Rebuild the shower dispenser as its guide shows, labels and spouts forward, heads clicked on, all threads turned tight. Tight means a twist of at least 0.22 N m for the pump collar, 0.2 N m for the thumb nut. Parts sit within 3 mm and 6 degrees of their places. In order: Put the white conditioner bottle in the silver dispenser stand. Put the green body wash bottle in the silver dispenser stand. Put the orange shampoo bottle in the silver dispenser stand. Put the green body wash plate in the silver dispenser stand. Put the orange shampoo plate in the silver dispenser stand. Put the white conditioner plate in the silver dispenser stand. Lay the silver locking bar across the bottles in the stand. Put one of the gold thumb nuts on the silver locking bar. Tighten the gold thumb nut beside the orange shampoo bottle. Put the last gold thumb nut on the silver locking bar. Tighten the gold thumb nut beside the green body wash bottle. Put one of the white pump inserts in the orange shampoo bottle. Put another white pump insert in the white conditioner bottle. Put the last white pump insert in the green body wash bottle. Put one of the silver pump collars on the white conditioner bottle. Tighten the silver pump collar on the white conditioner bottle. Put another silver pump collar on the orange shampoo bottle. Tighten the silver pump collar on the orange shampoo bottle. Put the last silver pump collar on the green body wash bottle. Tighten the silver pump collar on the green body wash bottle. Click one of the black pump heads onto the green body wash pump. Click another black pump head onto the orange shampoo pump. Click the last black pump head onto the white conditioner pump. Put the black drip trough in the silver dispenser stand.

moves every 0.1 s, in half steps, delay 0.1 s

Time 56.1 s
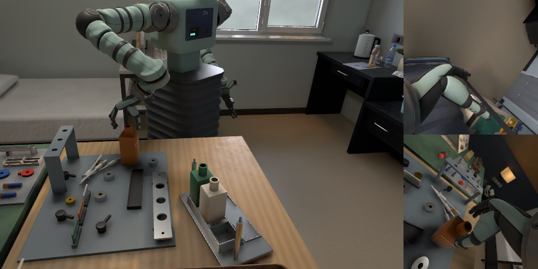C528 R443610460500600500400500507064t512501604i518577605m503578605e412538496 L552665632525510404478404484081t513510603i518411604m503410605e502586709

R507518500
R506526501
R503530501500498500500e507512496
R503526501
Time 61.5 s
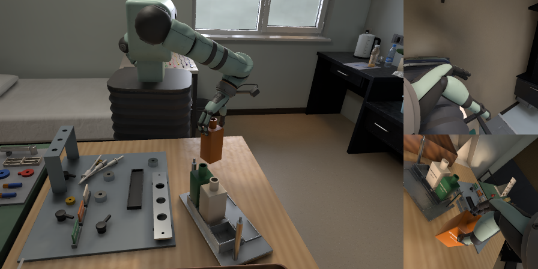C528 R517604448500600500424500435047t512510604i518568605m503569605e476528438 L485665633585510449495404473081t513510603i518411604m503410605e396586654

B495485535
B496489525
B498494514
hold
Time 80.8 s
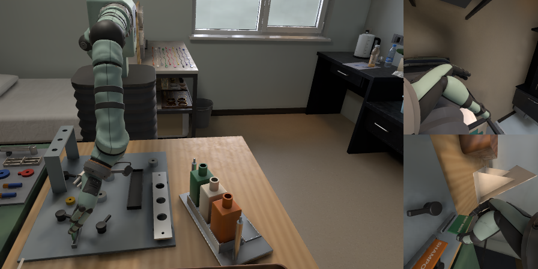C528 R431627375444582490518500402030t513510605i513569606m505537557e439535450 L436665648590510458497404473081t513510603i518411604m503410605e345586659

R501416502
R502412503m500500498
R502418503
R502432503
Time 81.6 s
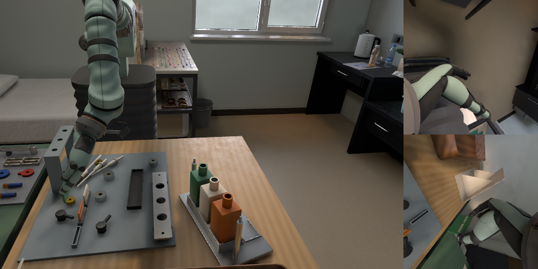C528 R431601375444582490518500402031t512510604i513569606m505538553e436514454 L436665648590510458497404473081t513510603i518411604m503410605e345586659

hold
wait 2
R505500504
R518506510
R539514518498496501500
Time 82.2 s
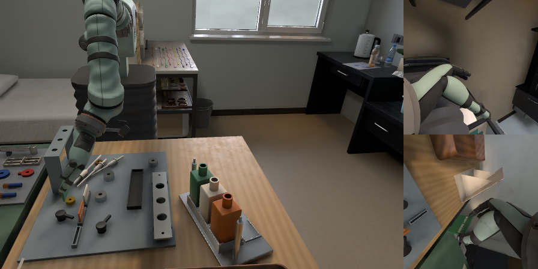C528 R431601375444582490517500402031t512510604i513569606m505538553e436514454 L436665648590510458497404473081t513510603i518411604m503410605e345586659

R568524526497490502500
R603526537495486503500
R637520549492484503500
R661502558489482502500
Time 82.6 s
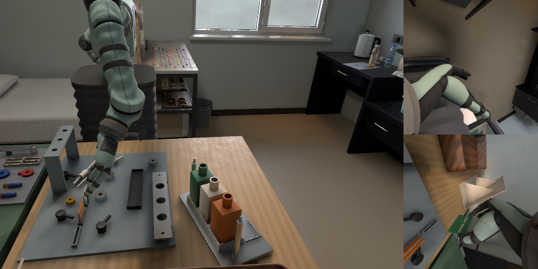C528 R449607381443581483525498403031t512510604i513569606m505538553e439518453 L436665648590510458497404473081t513510603i518411604m503410605e345586659

R675480565489480502500e542528502
R681454571491482501500e553518509
R697422585491482501500
R675404584491486501500
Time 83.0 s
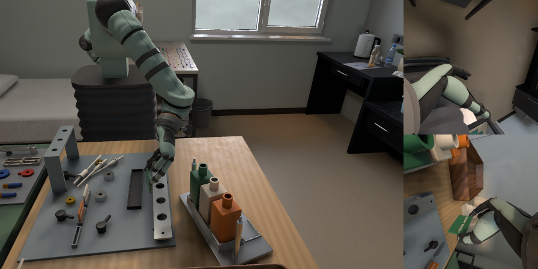C528 R487601395446579470538491408031t512510604i513569606m505538553e449523454 L436665648590510458497404473081t513510603i518411604m503410605e345586660

R639406576492492503500
R608412567494496501500e554498523
R576424554496496500500e543490520
R549444538
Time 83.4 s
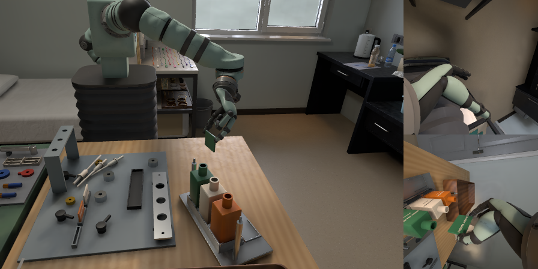C528 R515582410447576463543487411031t512510604i513569606m505538553e460523459 L436665648590510458498404473081t513510603i518411604m503410605e345586660

R524470520497500499500
R507488507
hold
hold
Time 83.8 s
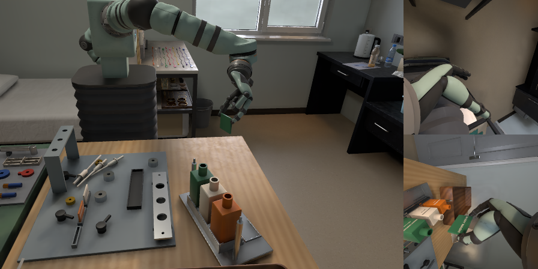C528 R520576414447576462544486411031t512510604i513569606m505538553e462522460 L436665648590510458498404473081t513510603i518411604m503410605e345586660

hold
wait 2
R498496504
hold
hold
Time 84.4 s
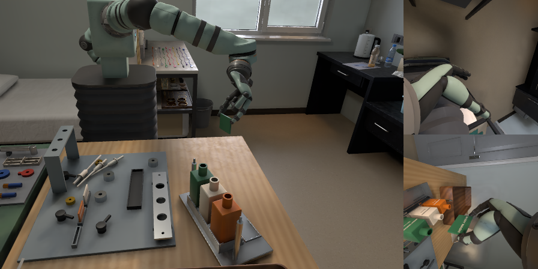C528 R519576414447576462543486411031t512510604i513569606m505538553e462522460 L436665648590510458498404473081t513510603i518411604m503410605e345586660

hold
R499510503
R499524503t502517497
R501540502
R501554502
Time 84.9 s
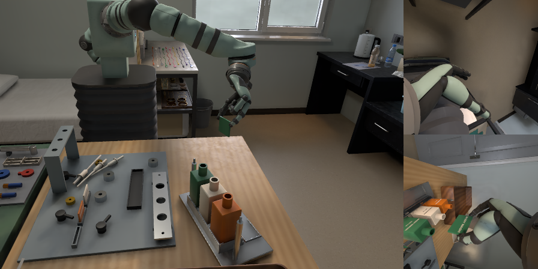C528 R519581414447576462543486411031t513510604i513569606m505538553e463524460 L436665648590510458498404473081t513510603i518411604m503410605e345586660

R502572503
R499586503
R499594503
R499598503
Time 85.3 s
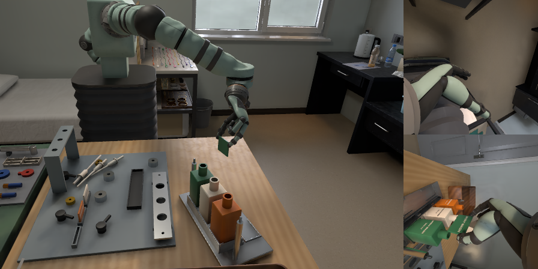C528 R519598414447576462543486411031t513510604i513569606m505538553e468534462 L436665648590510458498404473081t513510603i518411604m503410605e345586660

R499592503500498500500
R497584502
R492568498
R488552496
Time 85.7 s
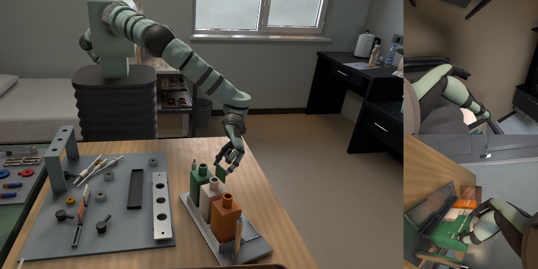C528 R519619413447575462544486411031t513510604i513569606m505538553e472546465 L436665648590510458498404473081t513510603i518411604m503410605e345586660

R489532497
R493516500500500500500
R497506502
R497502502e505496504
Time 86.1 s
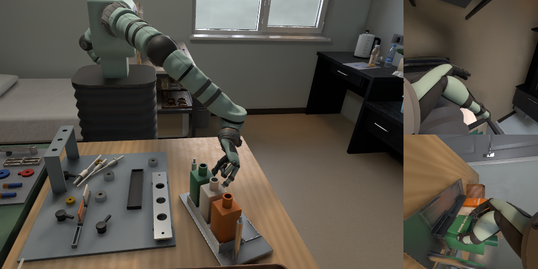C528 R517626413447576462544486411031t513510604i513569606m505538553e473550466 L436665648590510458498404473081t513510603i518411604m503410605e345586660

hold
R501496502
hold
hold
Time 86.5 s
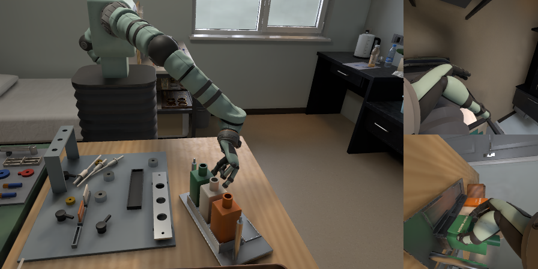C528 R517627412447576462544486411031t513510604i513569606m505538553e473549467 L436665648590510458498404473081t513510603i518411604m503410605e345586659

hold
R494502499
R491510496502498499500
R492510498
R494506499499500503500
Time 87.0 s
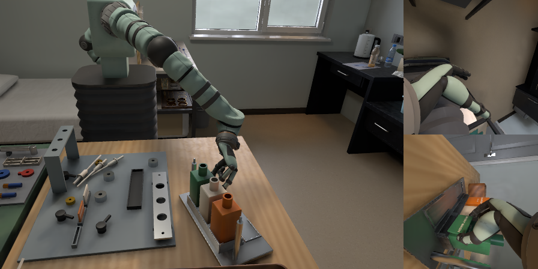C528 R515629412447576462544487411031t513510604i513569606m505538553e473550466 L436665648590510458498404473081t513510603i518411604m503410605e345586660

R497506502
R499504503
R499500506498500501500
R498498508499500503500
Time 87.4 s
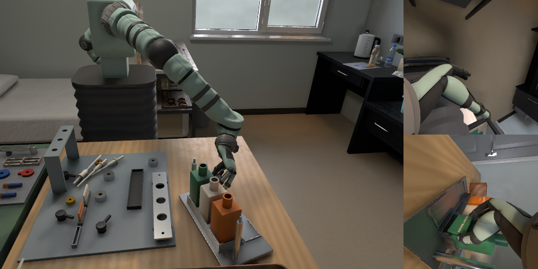C528 R515630412446575462544487411031t513510604i513569606m505538553e473552467 L436665648590510458498404473081t513510603i518411604m503410605e345586660

R500498504500500504500t500517498i502482497
R501500502501500506500
R502502499505502508500
R502504496509502511500
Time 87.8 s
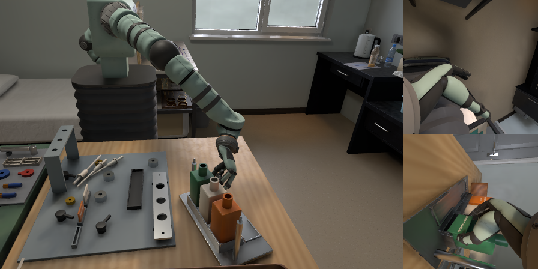C528 R515631412442573464544491411031t513510604i513569605m505538553e475554469 L436665648590510458498404473081t513510603i518411604m503410605e345586660

R504506495510500513500
R502506496511500510500
R501506497
R500506500503500498500
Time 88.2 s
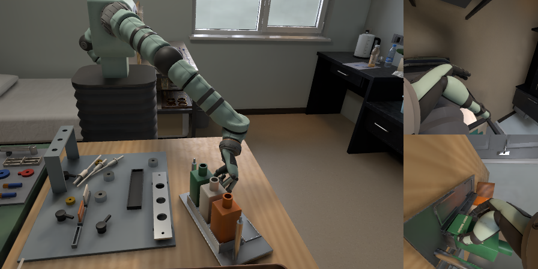C528 R515633411437571469544500410031t512510604i514569605m505538553e477559473 L436665648590510458498404473081t513510603i518411604m503410605e345586660

R497504499505500492500
R494502499507500489500
R496502500506500487500
R496502500506500487500
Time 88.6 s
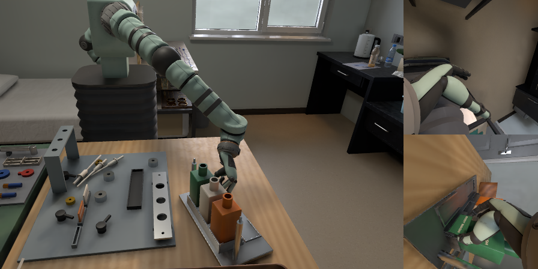C528 R515635410443577472544501410031t512510604i514569605m505538553e474557470 L436665648590510458498404473081t513510603i518411604m503410605e345586660

R497500502504500491500
R498498501502500496500
R498500501502500499500
Rt502518498i501483498
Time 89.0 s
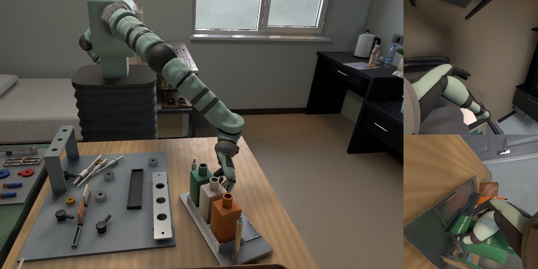C528 R515635411446580474544500410031t512510604i513569605m505538553e473556468 L436665648590510458498404473081t513510603i518411604m503410605e345586659

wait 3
Rt501513499i501487499
Rt500504500i500495500
Rt500499500i500501500
Rt500499500
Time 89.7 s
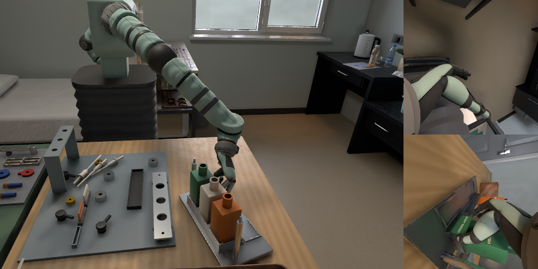C528 R515635411446580474544500410033t513508605i512570605m505538553e473556468 L436665648590510458498404473081t513510603i518411604m503410605e345586659

Rt500499500i500502500
Rt500499500i500503500
Rt500499500
Ri500503500
R499496498i500503500
R502486499i500503500
R503472501i500503500
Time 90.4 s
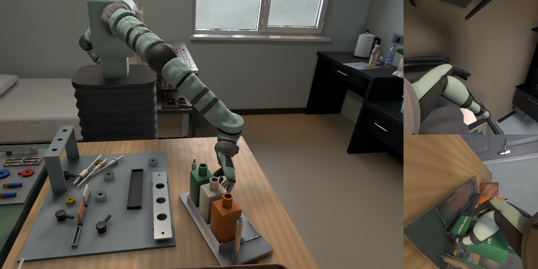C528 R515635411446580474544501410036t512506605i512573605m505538553e473555467 L436665648590510458498404473081t513510603i518411604m503410605e345586660

R501452502500502500500i500499500m500499504
R499434503m500500505
R494414501499504503500m500500505
R483404499499506503500m500500505
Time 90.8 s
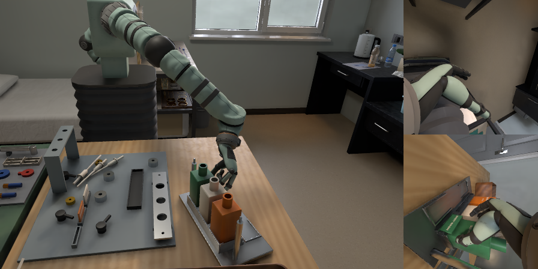C528 R515624410446580474544501410036t512506605i512573605m505537556e470544463 L436665648590510458498404473081t513510603i518411604m503410605e345586660

R461408494499506503500m500500504
R439420489498508504500m500499504
R414448483499510506500
R398476481499510506500
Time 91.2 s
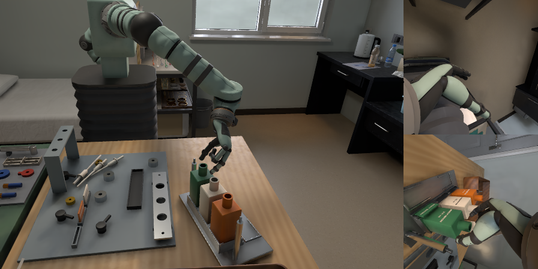C528 R505606408443579476539500408036t513506605i512572605m505537561e458529457 L436665648590510458498404473081t513510603i518411604m503410605e345586659

R393492480499508506500
R393496480498508504500
R395496478499510503500
R395496478500510504500
